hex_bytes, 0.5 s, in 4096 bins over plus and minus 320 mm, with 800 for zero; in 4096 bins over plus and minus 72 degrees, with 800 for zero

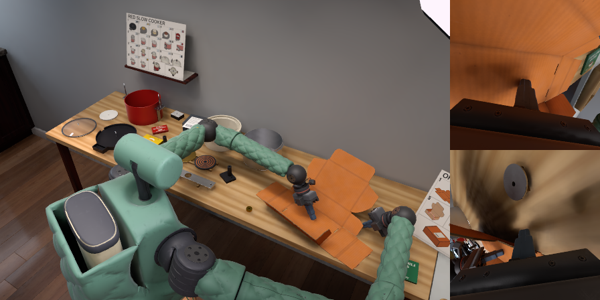R 575 1258 1070, -38 78 50, 50 63 -60, 0. L 363 1274 1134, 36 81 -46, 49 -58 -64, 0. Base. Camera 1289, -1 62 79, 100 2 0

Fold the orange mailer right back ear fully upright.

6586FF7C274C86C7F2FFF7F68087FD800800800FFF802800803
